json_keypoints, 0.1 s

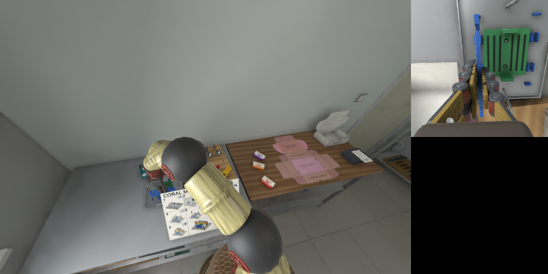R 496 406 980, 0 -1 -100, 99 12 0, 5. Base. Camera 60 190 1833, 71 -8 -70, -10 -99 1
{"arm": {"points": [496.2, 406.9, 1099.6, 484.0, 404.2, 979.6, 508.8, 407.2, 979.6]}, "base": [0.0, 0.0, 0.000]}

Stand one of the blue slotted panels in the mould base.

{"arm": {"points": [494.6, 406.0, 1083.2, 484.9, 404.1, 963.2, 505.2, 406.6, 963.2]}, "base": [0.1, 0.0, 0.000]}
